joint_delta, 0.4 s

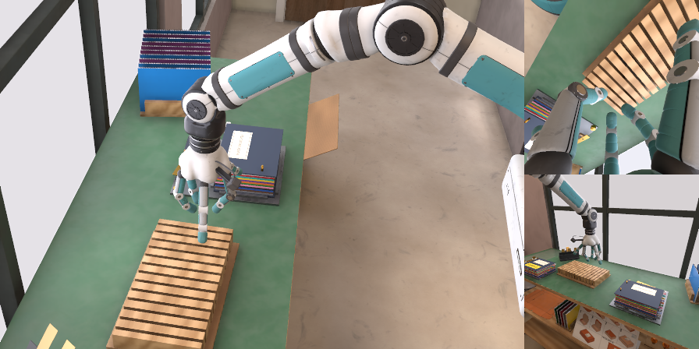R joints 9 62 67 0 51 -4, 721 -101 164, 0 0 -100, 100 -9 0, 33, tips 0 -24 146, 113 -36 129, 14 20 146, -15 20 147, -113 -37 129. Torso joints 841. Base. Camera 454 940 1076, 11 -78 -61, -98 -19 6

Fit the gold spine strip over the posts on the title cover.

R500501499501501500501t500500500i499500501m501500500r500500500l499500499 B533421501
